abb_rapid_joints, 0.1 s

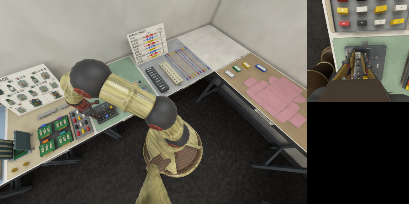R joints -33 25 30 85 0 39 -50, 535 330 66, 0 0 -100, 99 -12 0, 19. Torso joints 261. Camera 28 157 882, 35 -28 -89, -62 -79 1
MoveAbsJ [-33.1,25.0,30.0,85.4,0.1,39.4,-50.2], vmax, fine, tool0;
g_MoveTo 19.3;
Set_torso [260.7];

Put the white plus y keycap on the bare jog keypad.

MoveAbsJ [-33.1,25.5,30.3,85.3,0.0,38.9,-50.2], vmax, fine, tool0;
g_MoveTo 29.4;
